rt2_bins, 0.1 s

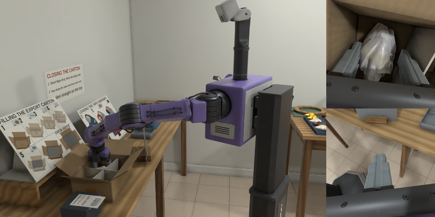R 401 -346 265, 37 75 -55, 90 -44 -1, 0. L 590 362 44, 9 -19 -98, -90 -43 0, 66. Base. Camera -463 1193 705, 60 -76 -26, -79 -62 -2

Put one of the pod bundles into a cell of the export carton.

0 128 128 128 128 128 128 251 128 129 136 128 128 128 75 128 128 128
